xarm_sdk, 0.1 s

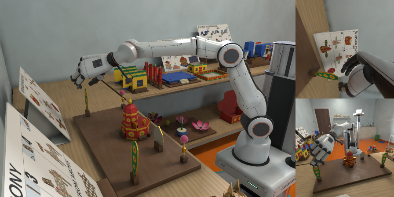R 667 -537 201, 7 -76 -64, 100 1 10, 34, tips 21 39 176, 34 94 178, 9 94 178, -14 57 94, -30 55 84. Base. Camera 985 511 542, -50 -78 -37, -84 54 0
arm.set_servo_cartesian([667.2, -537.5, 200.9, 171.3, 49.6, 83.9])
arm.set_gripper_position(210)
arm.move_thumb(21.1, 38.8, 176.5)
arm.move_index(33.5, 94.1, 177.7)
arm.move_middle(8.9, 93.6, 177.7)
arm.move_ring(-13.8, 57.1, 93.5)
arm.move_little(-30.2, 55.4, 84.2)
base.move(0.0, 0.0, 0.0)

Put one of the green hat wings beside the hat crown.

arm.set_servo_cartesian([668.1, -538.5, 193.8, 172.6, 49.9, 84.7])
arm.set_gripper_position(179)
arm.move_thumb(21.1, 42.8, 176.5)
arm.move_index(33.6, 91.1, 177.7)
arm.move_middle(8.9, 90.1, 177.7)
arm.move_ring(-13.8, 57.1, 93.7)
arm.move_little(-29.8, 55.4, 84.3)
base.move(-0.2, 0.0, 0.0)
